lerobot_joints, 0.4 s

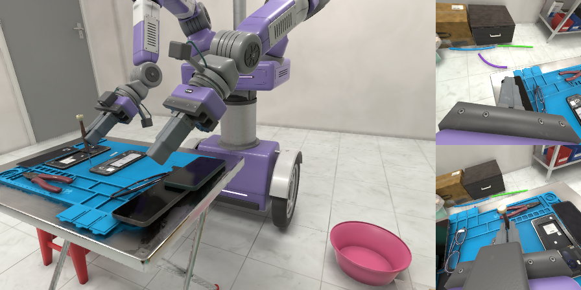R joints -16 72 -17 91 30 -39 -16, 659 -110 84, 83 -13 -54, -16 -99 0, 7. L joints 26 77 38 56 124 -15 -12, 753 169 121, 70 -31 -64, -40 -92 0, 0. Torso joints 11. Camera 1045 421 272, -84 -42 -35, -44 90 -4
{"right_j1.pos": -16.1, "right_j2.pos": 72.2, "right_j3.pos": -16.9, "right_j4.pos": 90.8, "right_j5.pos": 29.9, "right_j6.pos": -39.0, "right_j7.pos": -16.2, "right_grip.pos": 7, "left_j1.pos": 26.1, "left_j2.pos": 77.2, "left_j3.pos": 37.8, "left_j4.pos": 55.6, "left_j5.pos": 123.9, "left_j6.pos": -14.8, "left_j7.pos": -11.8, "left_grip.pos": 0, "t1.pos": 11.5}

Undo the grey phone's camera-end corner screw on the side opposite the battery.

{"right_j1.pos": -19.9, "right_j2.pos": 81.9, "right_j3.pos": -11.0, "right_j4.pos": 70.3, "right_j5.pos": 79.4, "right_j6.pos": -51.4, "right_j7.pos": -42.9, "right_grip.pos": 0, "left_j1.pos": 26.2, "left_j2.pos": 77.4, "left_j3.pos": 37.8, "left_j4.pos": 55.5, "left_j5.pos": 123.9, "left_j6.pos": -14.7, "left_j7.pos": -11.9, "left_grip.pos": 0, "t1.pos": 12.8}
